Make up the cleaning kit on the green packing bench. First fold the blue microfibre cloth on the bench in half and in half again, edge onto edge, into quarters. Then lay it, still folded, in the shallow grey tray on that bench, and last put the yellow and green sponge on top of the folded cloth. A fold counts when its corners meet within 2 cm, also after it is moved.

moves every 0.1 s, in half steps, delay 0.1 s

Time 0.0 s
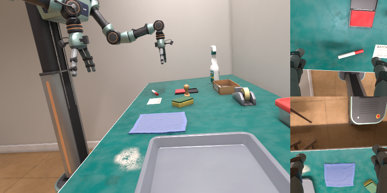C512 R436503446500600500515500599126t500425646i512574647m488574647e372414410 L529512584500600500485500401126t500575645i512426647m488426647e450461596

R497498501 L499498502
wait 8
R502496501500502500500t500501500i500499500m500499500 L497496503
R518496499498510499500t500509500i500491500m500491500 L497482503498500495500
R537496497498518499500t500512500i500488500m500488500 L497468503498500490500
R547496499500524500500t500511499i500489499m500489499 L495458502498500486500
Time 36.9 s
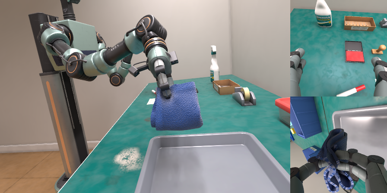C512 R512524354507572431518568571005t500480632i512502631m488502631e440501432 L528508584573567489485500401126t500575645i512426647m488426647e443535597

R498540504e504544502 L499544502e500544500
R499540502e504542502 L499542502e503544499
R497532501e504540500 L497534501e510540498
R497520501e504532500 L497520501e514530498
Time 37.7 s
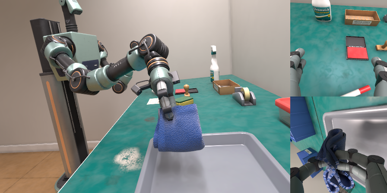C512 R512535354507572430518568571005t500480632i512502631m488502631e440513432 L528519584573567489485500401126t500575645i512426647m488426647e445548597

hold
hold
hold
hold
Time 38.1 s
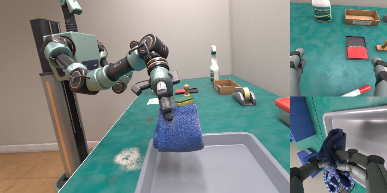C512 R512535354507572430518568571005t500480632i512502631m488502631e440513432 L528519584573567489485500401126t500575645i512426647m488426647e444548597

hold
R494508484
R492520465
R490528449
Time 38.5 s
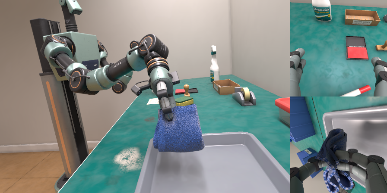C512 R511536353507572430518568571005t500480632i512502631m488502631e440513432 L528519584573567489485500401126t500575645i512426647m488426647e444548597

R489532447
R487534448
R489538457 L498500504
R495542491
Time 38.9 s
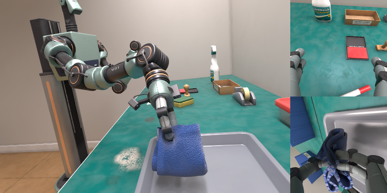C512 R509543342506572431518568572005t500480632i512502631m488502631e442508430 L528519584573567489485500401126t500575645i512426647m488426647e444548596

R503542528503498499500
R505538551504498500500
R504530553505500498500
R503524546
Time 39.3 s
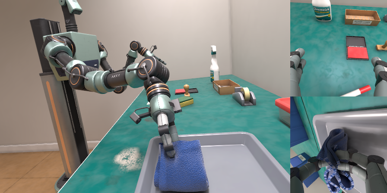C512 R510552344507573432517566573005t500480632i512502631m488502632e441511431 L528520584573567489485500401126t500575645i512426647m488426647e444548597

R502516534503500499500
R500506520
hold
hold
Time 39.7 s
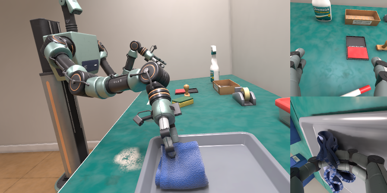C512 R511556351508574434518565574005t500480632i512502631m488502632e439516433 L528520584573567489485500401126t500575645i512426647m488426647e444548597

hold
hold
R497496501500500500500
hold
R498496499
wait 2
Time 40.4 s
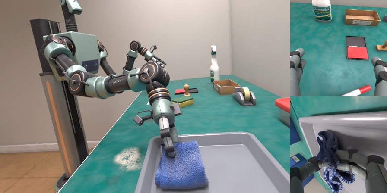C512 R510556351508575434518564575005t500480632i512502631m488502632e439516433 L528520584573567489485500401126t500575645i512426647m488426647e444548597

hold
R499494511
R501494518
R501496522
R502496521501500498500
